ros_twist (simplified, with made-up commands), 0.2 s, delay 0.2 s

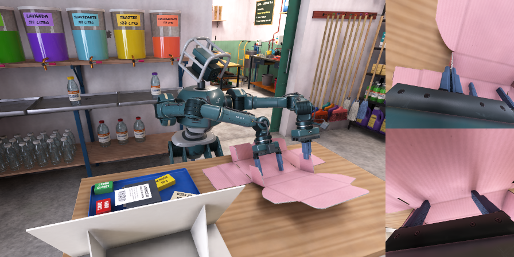R 522 148 868, 52 4 -86, -7 100 0, 100. L 556 297 933, 36 0 -93, 6 -100 2, 2. Base. Camera 1210 -424 1429, -87 27 -40, 30 95 0

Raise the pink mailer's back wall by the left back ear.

right_twist: {linear: {x: 0.000, y: 0.000, z: 0.000}, angular: {x: 0.00, y: 0.00, z: 0.00}}
right_gripper: {position: 0.100}
left_twist: {linear: {x: -0.104, y: -0.008, z: -0.007}, angular: {x: 0.04, y: -0.40, z: 0.00}}
left_gripper: {position: 0.003}
cmd_vel: {linear: {x: 0.000, y: 0.000}, angular: {z: 0.00}}
